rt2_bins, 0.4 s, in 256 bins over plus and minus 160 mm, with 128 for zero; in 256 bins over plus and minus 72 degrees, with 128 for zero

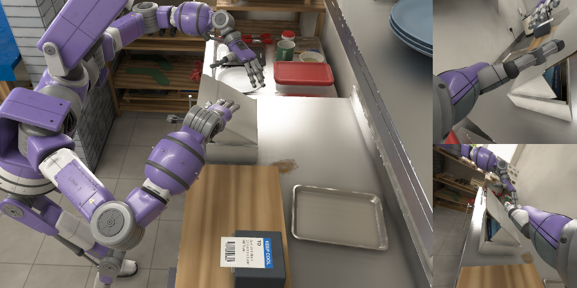R 480 -39 160, -4 28 -96, 38 89 25, 29, tips 55 104 74, 27 143 97, 5 153 102, -17 145 97. L 574 275 128, 13 -27 -95, -63 72 -29, 85, tips 123 -19 41, 21 -106 124, 4 -132 122, -13 -107 122. Base. Camera 521 -869 885, -3 73 -68, 100 4 0

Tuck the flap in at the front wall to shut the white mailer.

0 82 159 159 115 152 148 177 128 128 128 128 128 128 128 128 128 128 128 128 147 81 107 141 143 144 29 128 128 128 128 128 128 128 128 128 128 128 128 128 128 128
